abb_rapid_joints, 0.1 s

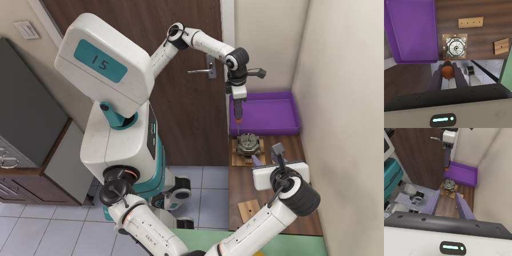R joints 90 50 -57 76 -54 94 -52, 505 -183 323, -1 77 -63, 100 0 0, 50. L joints 125 22 -109 83 -58 90 52, 481 104 237, 0 0 -100, -6 -100 0, 30. Torso joints 280. Base. Camera 347 -581 970, -6 66 -75, 99 -8 -15
T_ROB_R: MoveAbsJ [89.7,49.9,-57.2,76.1,-53.5,94.1,-51.6], vmax, fine, tool0;
T_ROB_R: g_MoveTo 49.8;
T_ROB_L: MoveAbsJ [124.7,22.2,-109.3,82.9,-57.8,89.9,51.8], vmax, fine, tool0;
T_ROB_L: g_MoveTo 30.5;
Set_torso [279.8];
Set_base [0.0,0.0,0.0];

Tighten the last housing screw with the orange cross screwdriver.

T_ROB_R: MoveAbsJ [89.7,49.9,-57.2,76.0,-53.5,94.2,-51.6], vmax, fine, tool0;
T_ROB_L: MoveAbsJ [127.6,21.0,-113.3,83.2,-55.0,87.5,78.3], vmax, fine, tool0;
T_ROB_L: g_MoveTo 0.2;
Set_base [-0.2,0.0,0.0];
